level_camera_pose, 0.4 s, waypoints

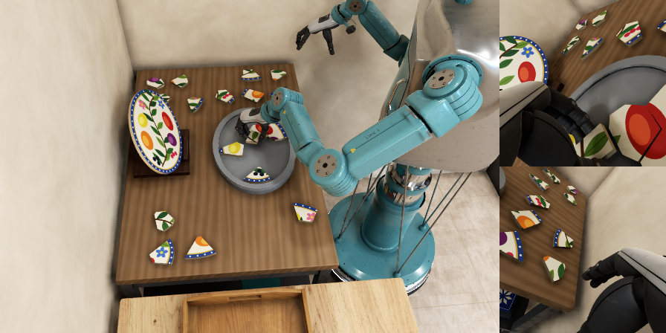R 247 990 1321, 0 100 0, -97 0 25, 96, tips 15 -12 123, 21 106 124, 4 106 125. L 25 1053 963, 1 100 0, 93 -1 -37, 30, tips 15 -20 125, 24 -65 126, 7 -65 126. Base. Camera 1107, 1 78 62, 100 -2 0
R562747580500600500403500525096t500500500i500500500m500500500 L506763491501600500593499463030t500500500i500500500m500500500 B500500500

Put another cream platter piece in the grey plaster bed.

L507766491498600500593502463015t501487498i499506498m500507498
